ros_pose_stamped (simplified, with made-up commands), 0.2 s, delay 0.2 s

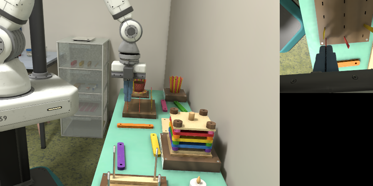R 279 328 756, 0 0 -100, 63 78 0, 1. Camera 932 -148 1040, -74 60 -31, 61 79 5
pose: {position: {x: 0.2792, y: 0.3285, z: 0.7561}, orientation: {x: 0.333, y: 0.943, z: -0.002, w: 0.002}}
gripper: {position: 0.0006}

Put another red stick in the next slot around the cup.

pose: {position: {x: 0.2784, y: 0.3303, z: 0.8150}, orientation: {x: 0.311, y: 0.951, z: 0.003, w: -0.002}}
gripper: {position: 0.0004}
